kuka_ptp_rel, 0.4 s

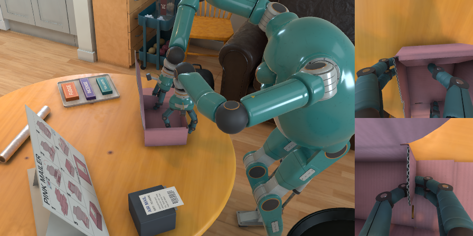R joints 124 53 -120 105 -107 38 -5, 559 -112 18, 34 14 -93, 9 -99 -12, 0, tips 0 -7 144, 12 8 145, -12 7 141. L joints 98 50 -72 105 -99 87 71, 482 87 58, 4 2 -100, 99 -10 4, 58, tips 0 38 146, 12 -39 146, -12 -36 147. Torso joints 402. Base. Camera 640 1226 970, -10 -79 -60, -99 10 4

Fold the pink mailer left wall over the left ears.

R: PTP_REL {A1 -0.23, A2 -0.11, A3 -0.03, A4 -0.13, A5 -0.08, A6 -0.11, A7 0.03}
L: PTP_REL {A1 1.05, A2 4.33, A3 -3.34, A4 6.72, A5 -1.47, A6 -1.14, A7 -38.11}
L: GRIP(35.6)
L: SET_thumb({thumb_x 0.0, thumb_y -5.6, thumb_z -1.5})
L: SET_index({index_x 0.0, index_y 6.4, index_z -0.2})
L: SET_middle({middle_x 0.0, middle_y 4.4, middle_z -0.8})
SET_torso({t1 0.9})
